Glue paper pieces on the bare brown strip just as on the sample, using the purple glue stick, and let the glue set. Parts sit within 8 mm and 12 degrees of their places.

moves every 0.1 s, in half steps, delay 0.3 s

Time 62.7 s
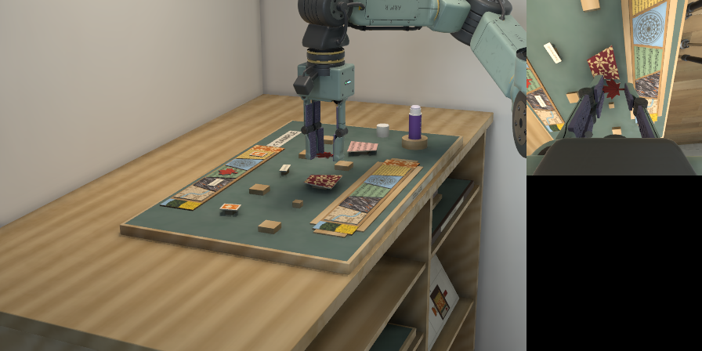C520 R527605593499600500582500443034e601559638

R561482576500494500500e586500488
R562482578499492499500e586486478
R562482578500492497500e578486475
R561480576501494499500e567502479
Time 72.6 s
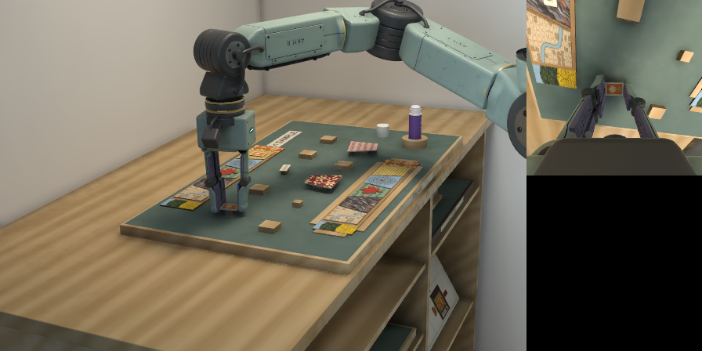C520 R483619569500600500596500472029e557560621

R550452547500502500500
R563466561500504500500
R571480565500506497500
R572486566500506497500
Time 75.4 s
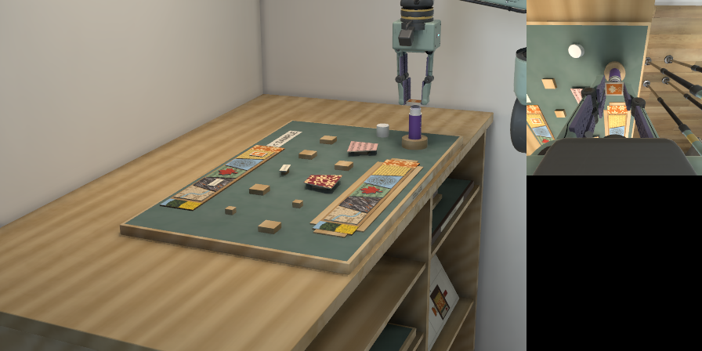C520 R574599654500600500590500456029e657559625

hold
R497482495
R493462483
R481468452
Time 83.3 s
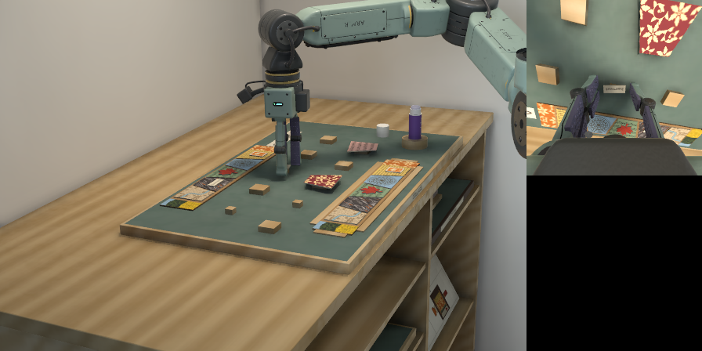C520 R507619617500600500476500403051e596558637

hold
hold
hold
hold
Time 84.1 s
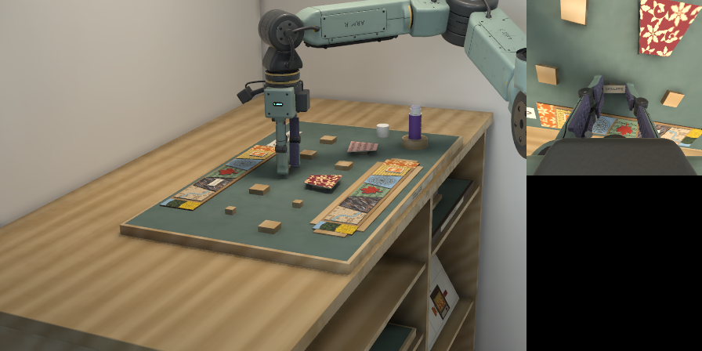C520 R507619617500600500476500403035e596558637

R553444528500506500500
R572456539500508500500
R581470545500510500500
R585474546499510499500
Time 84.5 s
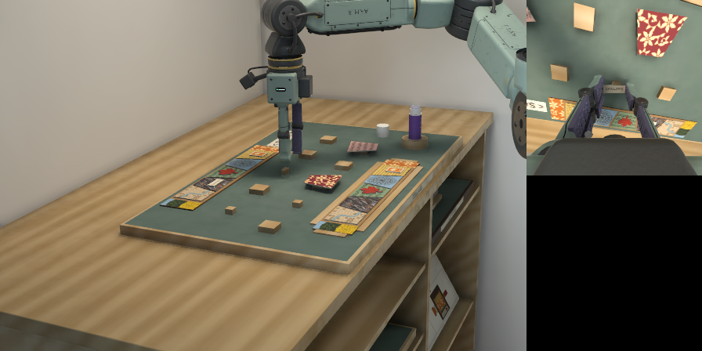C520 R510611619500600500474500403035e599554636

R585474546499510499500
R584476544500510497500
R584476544500510497500
R584474544500510500500
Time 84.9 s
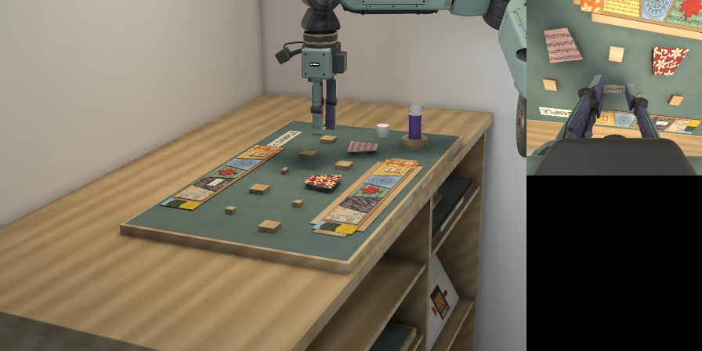C520 R527603628499600500468500405035e617551636

R587476547500510500500
R585482546500510497500
R582486546500508497500
R584492547
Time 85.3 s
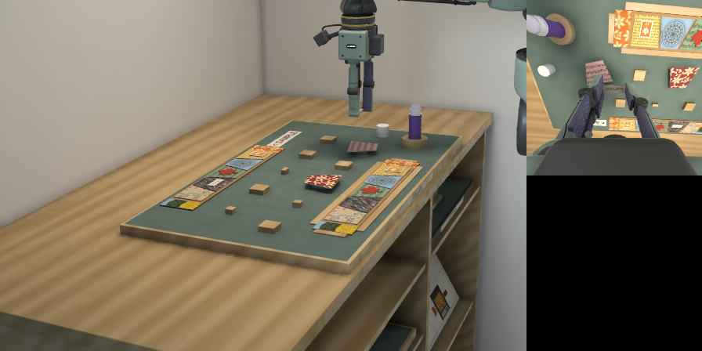C520 R546597638499600500460500408035e636551632

R582500546
R562516533
R538530520
R518532510
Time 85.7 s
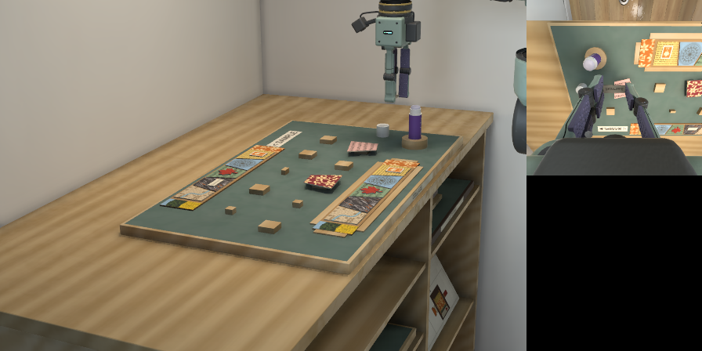C520 R565594649500600500456500410035e651553626

R503524503
R500514500
hold
hold
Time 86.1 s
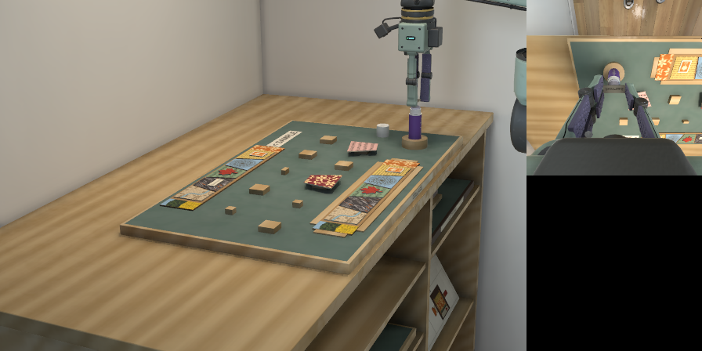C520 R574600654500600500456500410035e658558624

hold
R497482495
R492462485
R480466456
R469486427
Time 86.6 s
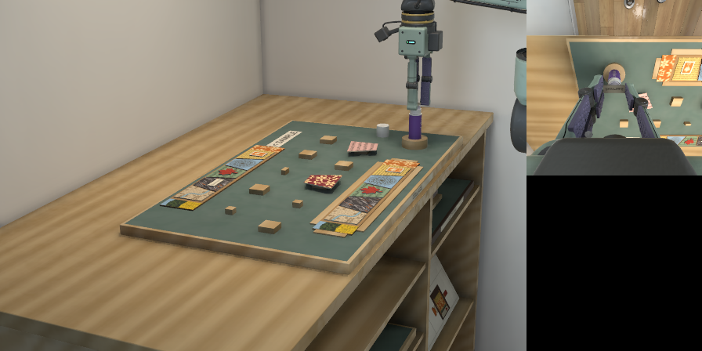C520 R574600654500600500456500410035e658558624

R461500412
R459510408
R459516408
R460518409e471494515
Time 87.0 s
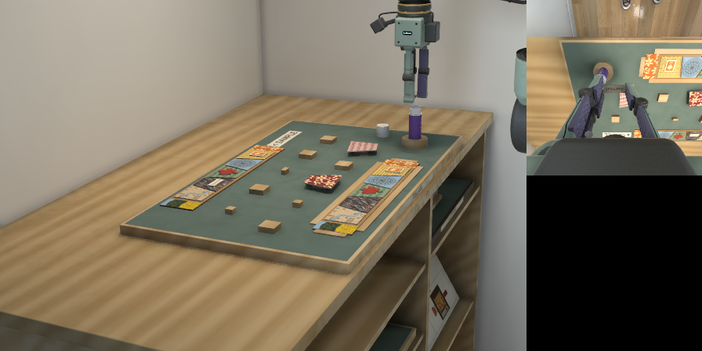C520 R570595645500600501456501410035e656553623

R460522409e461516529
R462522410e454516531
R460522409
R459522408e438498525
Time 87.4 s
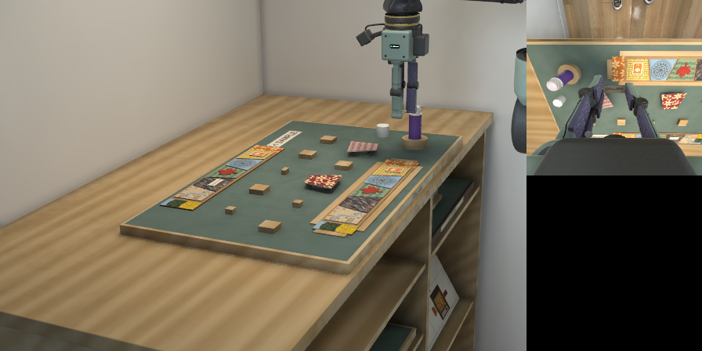C520 R562597624500600501456501410035e651550625

R461522412e428510530
R461522412e419502525
R460522409e405510526
R460524409e398512522
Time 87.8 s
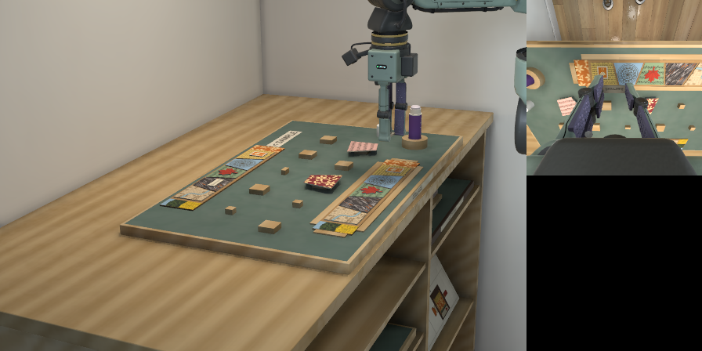C520 R553602604500600501456501410035e639551631

R462530416e395524519
R467536426e404518509
R477540448e434512503
R488536468
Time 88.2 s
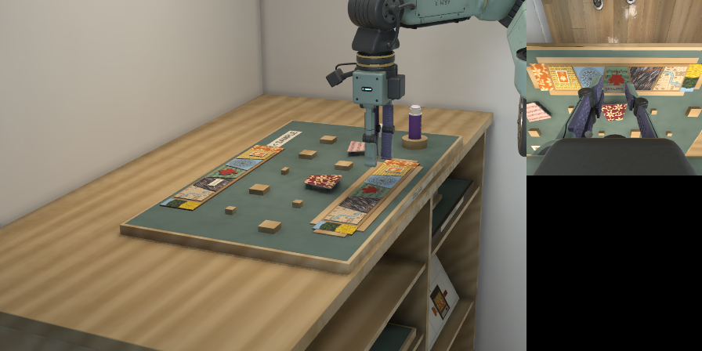C520 R544607585500600501456501410035e618552636

R495520488
R497506497
R500500500
hold
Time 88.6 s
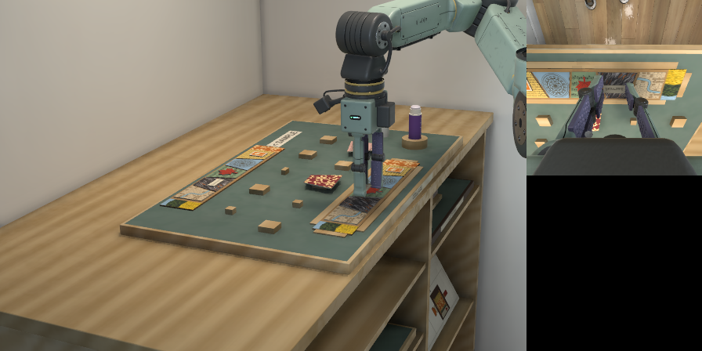C520 R539615573500600500456500410035e602555637

R500502500
R500508500
R500516500
R500516500
R500512500500500500510
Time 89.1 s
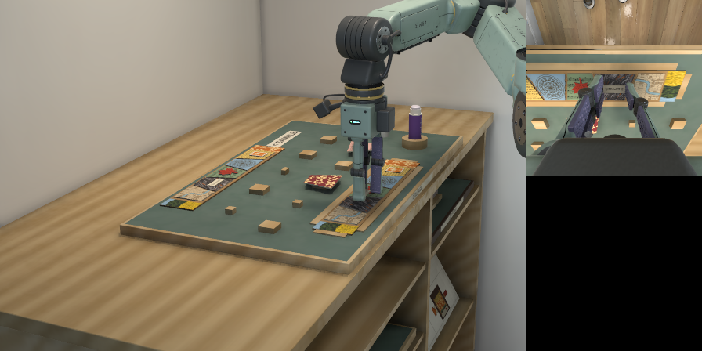C520 R539616572500600500456500410035e602555637

hold
hold
hold
hold
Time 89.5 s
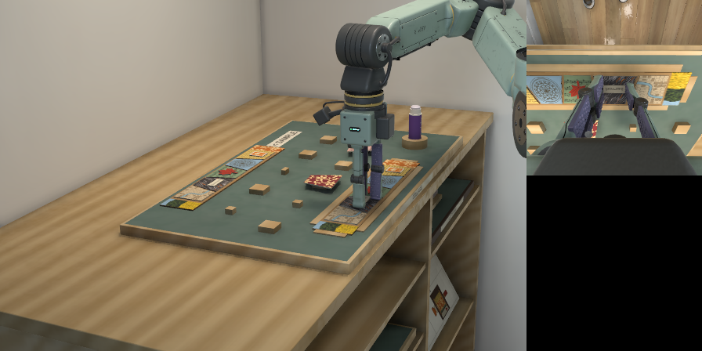C520 R539619572500600500456500410035e601556637

R500492500
R500486500500500500469
R500490500
hold
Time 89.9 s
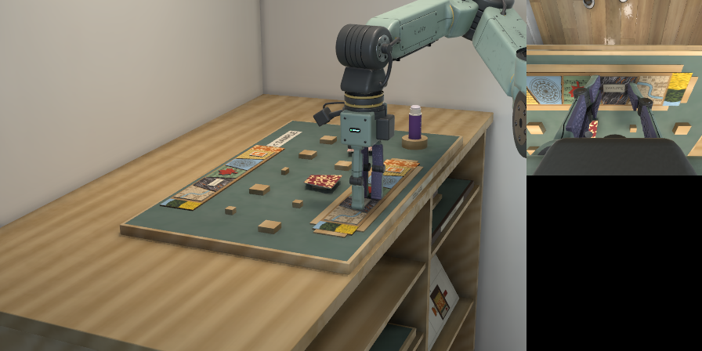C520 R539620572500600500456500410045e601556637

R500500500
hold
hold
hold
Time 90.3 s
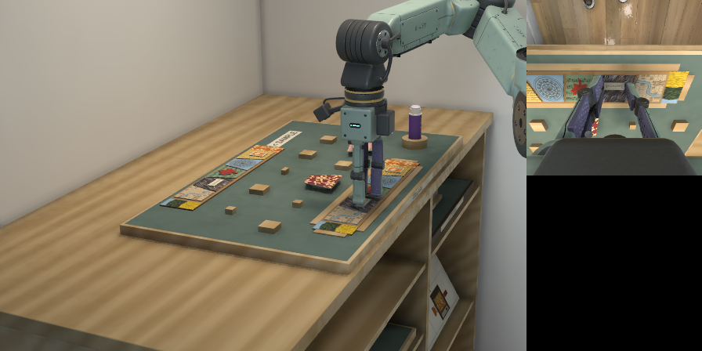C520 R539618572500600500456500410033e602555637

hold
hold
R500506500
R500512500
R500512500
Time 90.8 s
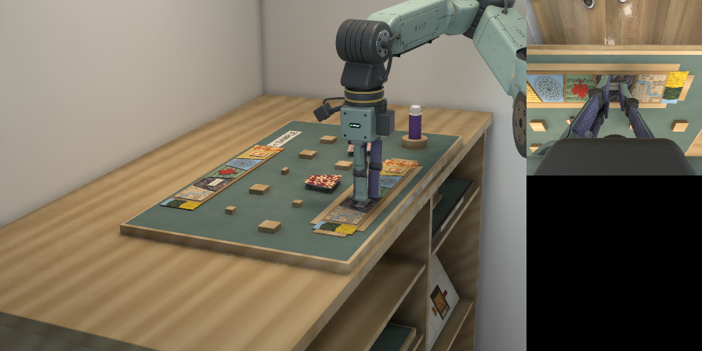C520 R539618572500600500456500410014e602555637

R500508500
hold
hold
R500482500500500500540
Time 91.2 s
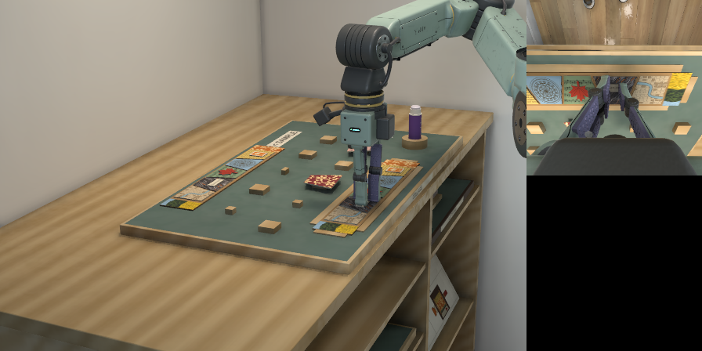C520 R539619572500600500456500410014e602556637

R500458500500500500540
R500434500500500500540
R500420500500500500540
R500414500500500500540
R500420500500500500540
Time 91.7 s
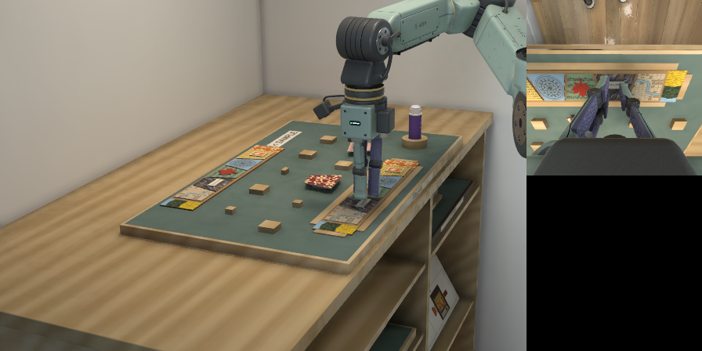C520 R539615572500600500456500410020e602554637

R500436500500500500540
R499454501500500497540
R499478501500500497540
R500492500500500500540
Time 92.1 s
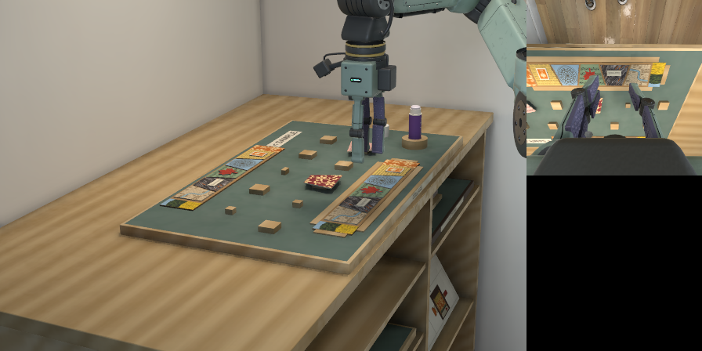C520 R539597572499600500456500410054e604548634

R500500500500500500539
hold
hold
hold
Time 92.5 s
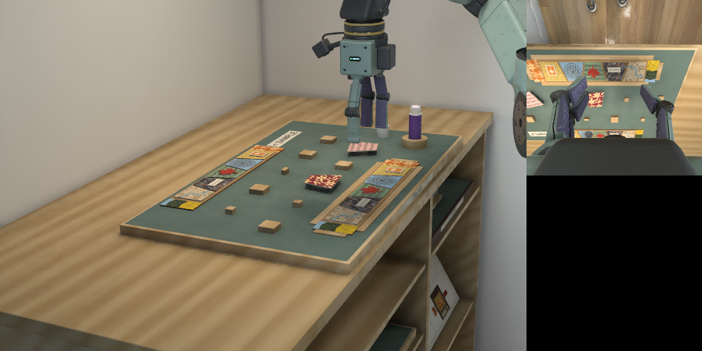C520 R539591572500600500456500410094e604545633

hold
hold
hold
hold
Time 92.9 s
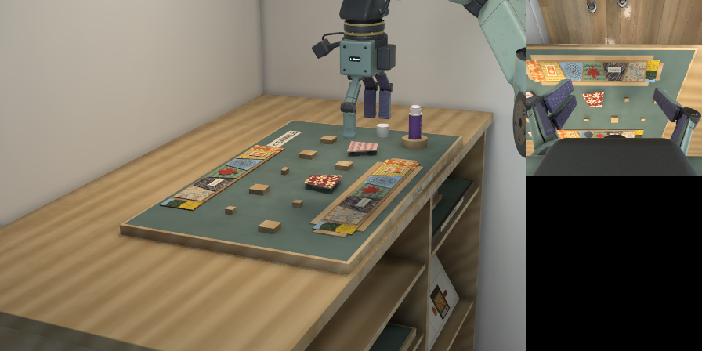C520 R539591572500600500456500410120e604545633

hold
hold
hold
hold
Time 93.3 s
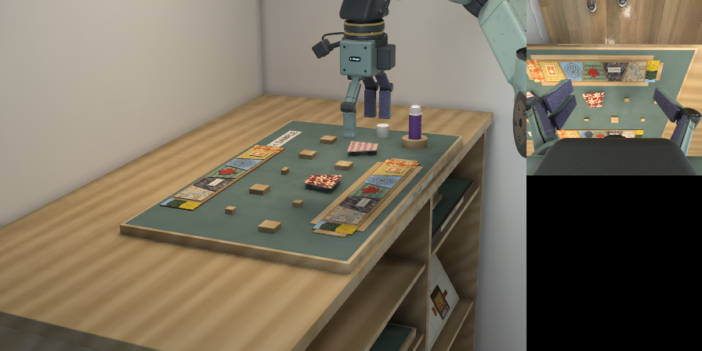C520 R539591572500600500456500410119e604545633

hold
hold
hold
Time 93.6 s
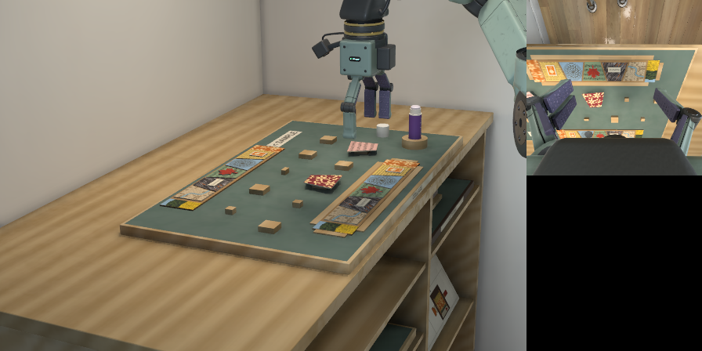C520 R539591572500600500456500410119e604545633

hold
hold
hold
hold
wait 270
done
